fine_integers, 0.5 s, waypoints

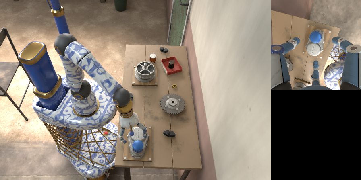R 417 -149 183, 24 -10 -97, -97 -2 -24, 99, tips 0 -57 146, 50 28 146, -50 29 146. Base. Camera 590 -625 1202, -20 57 -80, 95 32 0
41672,-14867,18307,-21440,21314,-3700,9912,0,-5744,14617,5044,2820,14606,-4964,2892,14649,0,0,0

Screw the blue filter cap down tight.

41073,-14630,19504,-22077,20328,-4513,9940,0,-5737,14611,5072,2847,14605,-4990,2951,14632,-8,-19,1
